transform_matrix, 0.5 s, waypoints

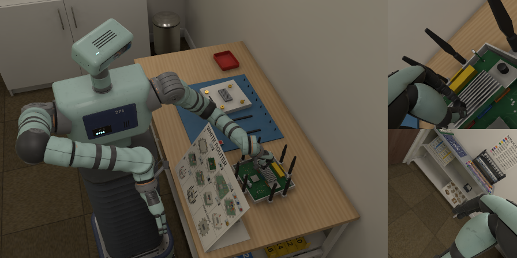R 477 41 349, 0 0 -100, 100 0 0, 81, tips 13 -10 103, 18 89 104, 3 90 105. L 262 587 74, 0 -1 -100, 2 -100 1, 2, tips 13 -29 104, 13 -49 105, 5 -37 55. Base. Camera 1042 -99 1405, -61 27 -74, 38 93 2
right matrix: 0.000 1.000 0.001 0.477 1.000 0.000 0.001 0.041 0.001 0.001 -1.000 0.349; gripper: 0.081; thumb: 0.013 -0.010 0.103; index: 0.018 0.089 0.104; middle: 0.003 0.090 0.105
left matrix: 1.000 0.020 0.002 0.262 0.020 -1.000 -0.008 0.587 0.002 0.008 -1.000 0.074; gripper: 0.002; thumb: 0.013 -0.029 0.104; index: 0.013 -0.049 0.105; middle: 0.005 -0.037 0.055
base: 0.000 0.000 0.000

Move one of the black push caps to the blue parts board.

right matrix: -0.001 1.000 -0.001 0.476 1.000 0.001 -0.001 0.041 -0.001 -0.001 -1.000 0.349
left matrix: 1.000 0.020 -0.001 0.214 0.020 -1.000 -0.002 0.629 -0.001 0.002 -1.000 0.144; gripper: 0.000; thumb: 0.014 -0.043 0.100; index: 0.015 -0.036 0.101; middle: 0.005 -0.038 0.053
base: 0.000 0.000 -0.001
